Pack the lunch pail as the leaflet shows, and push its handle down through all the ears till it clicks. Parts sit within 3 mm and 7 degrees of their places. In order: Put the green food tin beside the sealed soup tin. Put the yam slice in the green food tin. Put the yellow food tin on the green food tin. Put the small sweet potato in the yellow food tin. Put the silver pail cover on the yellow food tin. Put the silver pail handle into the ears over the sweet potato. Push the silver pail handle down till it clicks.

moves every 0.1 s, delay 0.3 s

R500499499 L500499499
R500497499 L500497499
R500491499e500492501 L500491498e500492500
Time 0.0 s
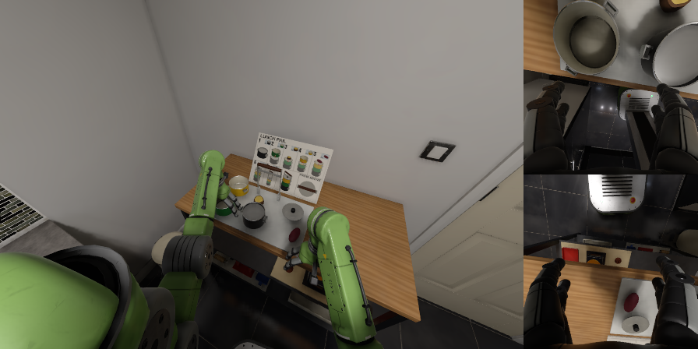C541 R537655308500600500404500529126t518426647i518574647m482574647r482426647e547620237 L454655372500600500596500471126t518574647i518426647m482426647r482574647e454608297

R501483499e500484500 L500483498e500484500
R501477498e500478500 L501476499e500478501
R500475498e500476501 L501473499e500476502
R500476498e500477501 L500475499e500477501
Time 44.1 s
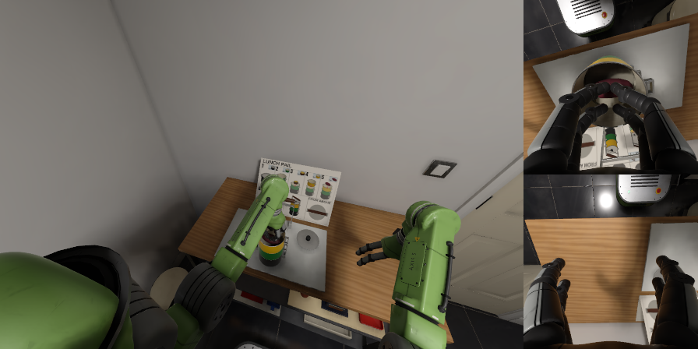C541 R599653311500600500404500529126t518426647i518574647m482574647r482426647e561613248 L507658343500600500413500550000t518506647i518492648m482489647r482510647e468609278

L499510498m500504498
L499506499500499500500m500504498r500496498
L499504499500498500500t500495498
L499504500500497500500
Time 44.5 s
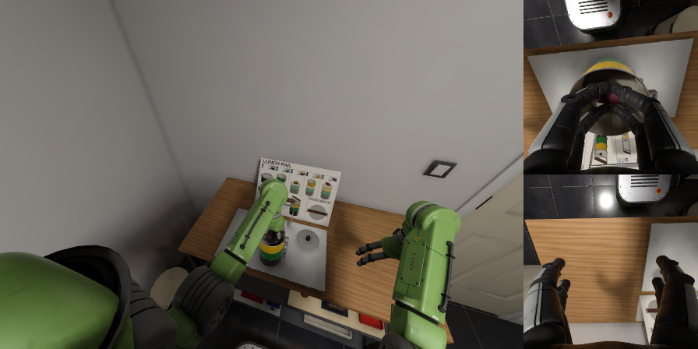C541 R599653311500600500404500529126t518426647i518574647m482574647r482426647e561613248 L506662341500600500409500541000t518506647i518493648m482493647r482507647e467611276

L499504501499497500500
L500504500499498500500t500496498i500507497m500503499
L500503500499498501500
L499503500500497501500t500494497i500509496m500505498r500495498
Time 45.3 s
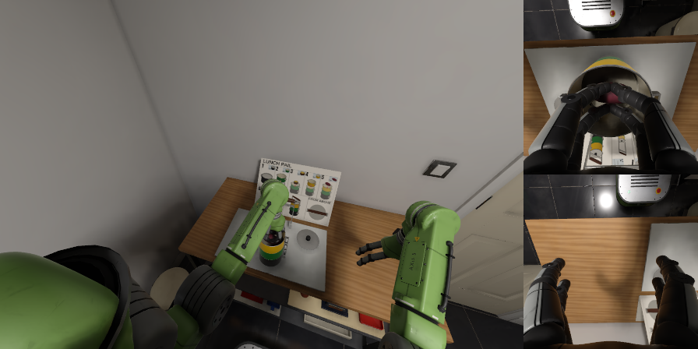C541 R599653311500600500404500529126t518426647i518574647m482574647r482426647e561613248 L507663343500600501406500534000t518506647i518494647m482493646r482506645e467611277

L499503501500497500500
hold
L498502498
L498500498
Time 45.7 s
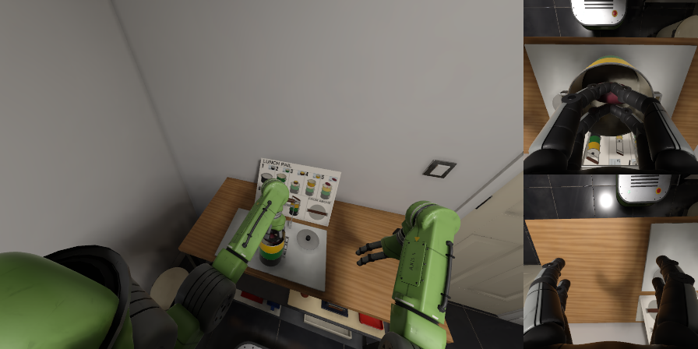C541 R599653311500600500404500529126t518426647i518574647m482574647r482426647e562613248 L507663343500600500405500531000t518505647i518494647m482494646r482505645e468611278

L499496499
L499487500
L500479502m500511495
L501479507t500497497i500507495m500504497r500496497
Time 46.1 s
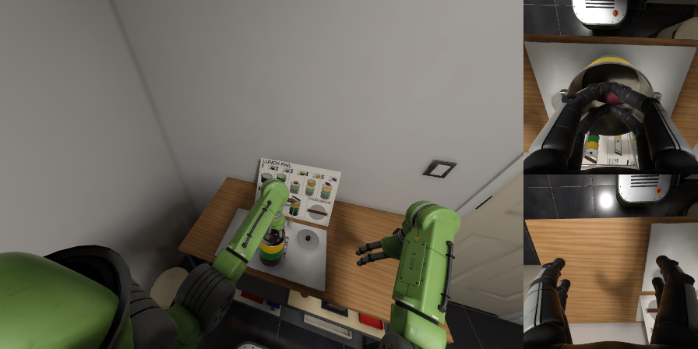C541 R599653311500600500404500529126t518426647i518574647m482574647r482426647e561613248 L507663343500600500404500529000t518505647i518494647m482494646r482505645e468611278

L503483513t500510499i500492498m500491500r500509500
L503490510t500519500i500482499m500482501r500518501
L501496505t500518501i500481501m500482502r500518502
Lm500487501
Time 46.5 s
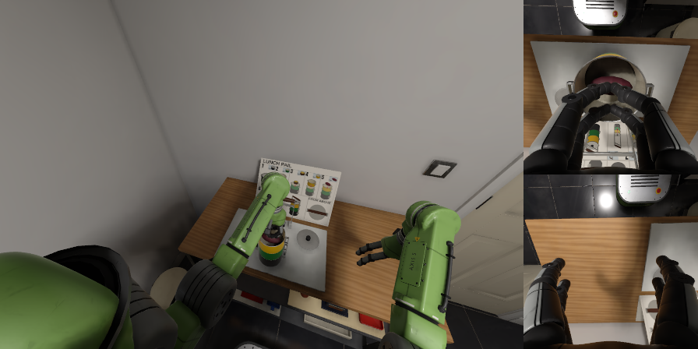C541 R599653311500600500404500529126t518426647i518574647m482574647r482426647e561613248 L508656345500600500404500530000t518505647i518494647m482494646r482506645e469608280

L499499499
hold
hold
L498500493500502500500t500496500i500503500m500503500r500497500
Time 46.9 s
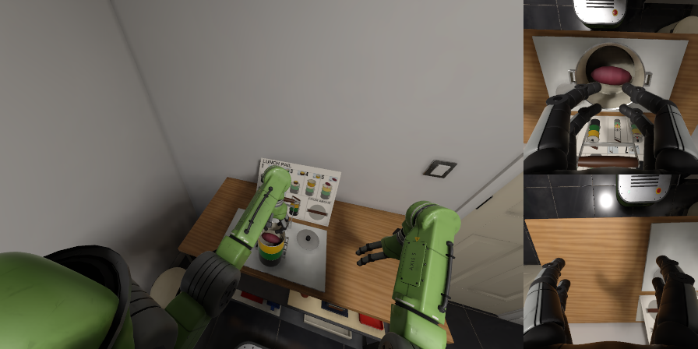C541 R599653311500600500404500529126t518426647i518574647m482574647r482426647e561613247 L508653348500600500405500530031t518524647i518477647m482477647r482523646e470606282

L496500488500504500500t500494500i500505500m500505500r500495500
L495499487500504500500t500494500i500505500r500495500
L495499488500503500500t500496500i500505500m500505500r500496500
L497500492500502500500t500496499i500505499m500505499r500495499
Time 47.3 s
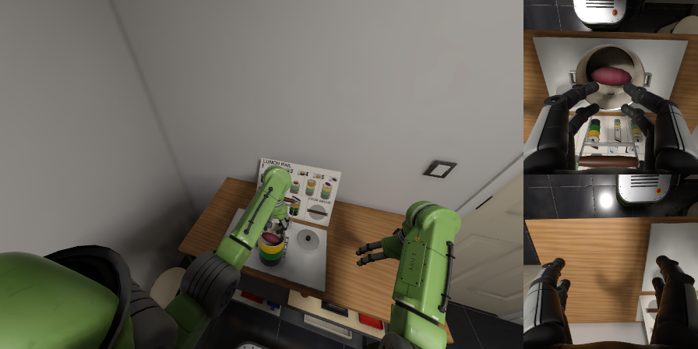C541 R599653311500600500404500529126t518426647i518574647m482574647r482426647e561613248 L508653347500600500405500531033t518525647i518475647m482475647r482524647e470606282

Lt500499500i500502500m500502500r500498500
hold
L499499500t500498500i500502500m500501500r500498500
Lt500495500i500505500m500504500r500495500
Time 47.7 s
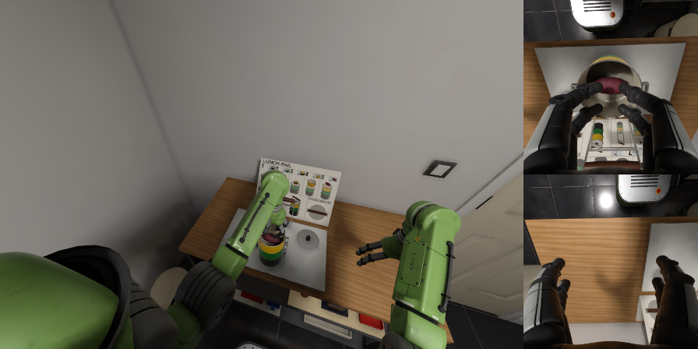C541 R599653311500600500404500529126t518426647i518574647m482574647r482426647e561613248 L507653343500600500406500535019t518517646i518482646m482482646r482518646e468609278

L499499499t500495500
Lt500495500i500505500m500504500r500495500
Lt500495500i500505500m500504500r500495500
Lt500495500i500505500m500504500r500495500
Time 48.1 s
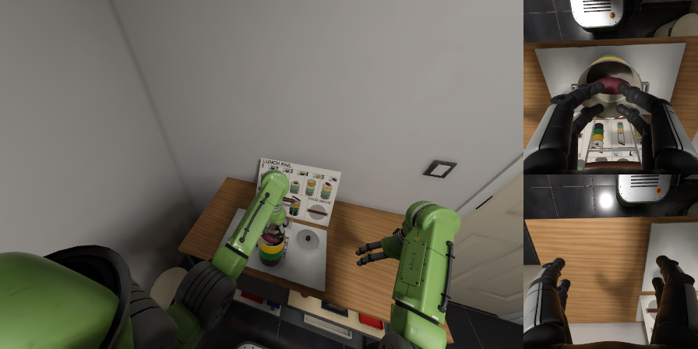C541 R599653311500600500404500529126t518426647i518574647m482574647r482426647e561613247 L507653342500600500406500535013t518514647i518485647m482484646r482515646e468609278

Lt500495500i500505500m500504500r500495500
Lt500495500i500505500m500504500r500495500
L499501499i500505500m500504500r500495500
L499507500m500504500
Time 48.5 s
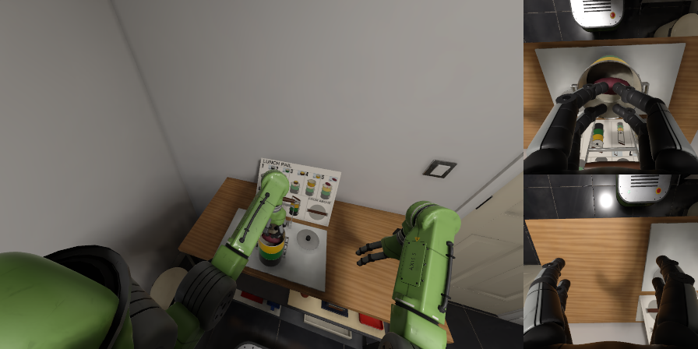C541 R599653311500600500404500529126t518426647i518574647m482574647r482426647e561613248 L507653343500600500406500535003t518509647i518490647m482488646r482510647e468609278

L499514501m500505500r500498500
L499517501t500496498i500506497m500504498r500496498
L499516501t500495498i500507497m500505498r500494498
L499514500
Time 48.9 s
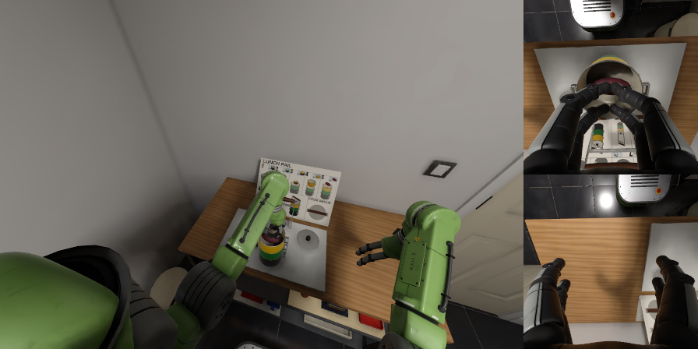C541 R599653311500600500404500529126t518426647i518574647m482574647r482426647e561613248 L507655343500600500406500535000t518506647i518493648m482491647r482506647e468610278

L499511499t500495498i500507497m500505498r500494497
L499506498500499500500
L500503497500498500500t500494497i500509496m500507497r500493496
L500503496500497500500t500490495i500514493m500512494r500488494
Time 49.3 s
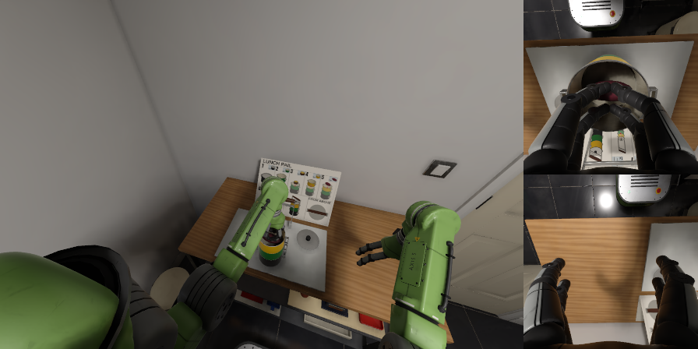C541 R599653311500600500404500529126t518426647i518574647m482574647r482426647e561613248 L507662343500600500406500535000t518506647i518493647m482492647r482505647e468613278

L500503496500497500500t500489495i500516493m500513494r500486494
L500503496500497500500m500513494
L500503496
Li500515493
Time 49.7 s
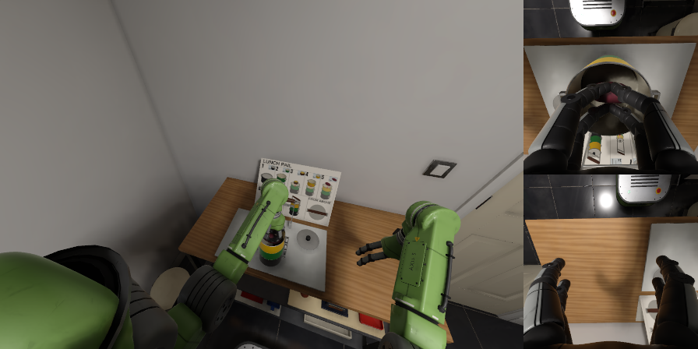C541 R599653311500600500404500529126t518426647i518574647m482574647r482426647e561613248 L507663343500600500406500533000t519505647i518494647m482493646r482504646e468614278

L499503498499499500500
L499501498
L499499498
L499495498500500500500
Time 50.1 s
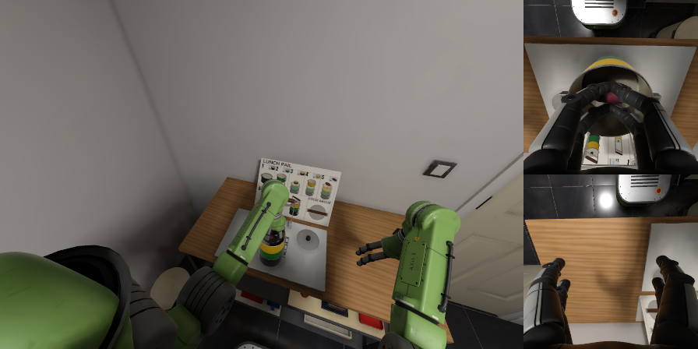C541 R599653311500600500404500529126t518426647i518574647m482574647r482426647e562613248 L507663342500600501405500530000t519505647i518494647m482493646r482504646e468614277

L499490499t500490495r500487494
L500482503t500497497i500507495m500505496r500495496
L501478508t500510499i500492498m500492499r500510499
L503482511t500519500i500482500m500484500r500520500
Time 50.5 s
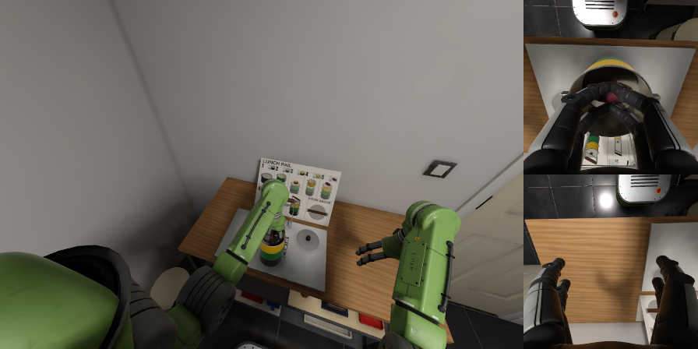C541 R599653311500600500404500529126t518426647i518574647m482574647r482426647e561613248 L507662342500600500404500529000t519505647i518494647m482493646r482504646e467613277

L503490512i500481501m500483501r500520501
L501495508
L500498503t500504500
Li500498500
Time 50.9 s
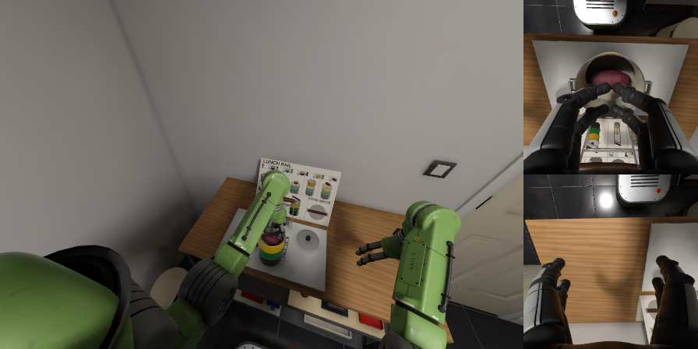C541 R599653311500600500404500529126t518426647i518574647m482574647r482426647e561613248 L508654345500600500404500529009t519514646i518489645m482487645r482511645e469609281

hold
hold
hold
L497502493t500497500i500503500m500502500r500498500
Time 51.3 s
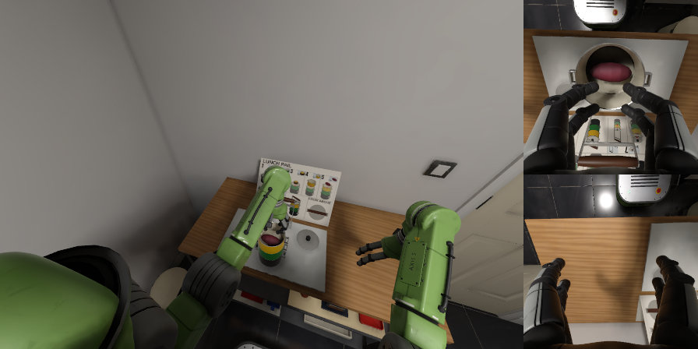C541 R599653311500600500404500529126t518426647i518574647m482574647r482426647e561613247 L508653348500600500404500529033t518525647i518475647m482475646r482525646e470608282

L495504487t500495500i500505500m500504500r500495500
L495505485t500495500i500505500m500504500
L496504487t500495500i500505500m500504500r500496500
L497503492t500495500i500505500m500504500r500495500
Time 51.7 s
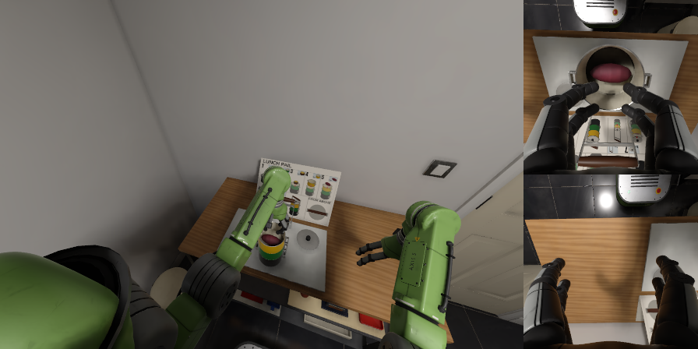C541 R599653311500600500404500529126t518426647i518574647m482574647r482426647e561613247 L508654346500600500404500529031t518523647i518476647m482475646r482524646e469608280

Lm500504500
Lm500504500
Lt500497499i500505499m500504499r500496499e501511502
Re500499501 Lt500498500i500502500m500501500r500498500e501511502
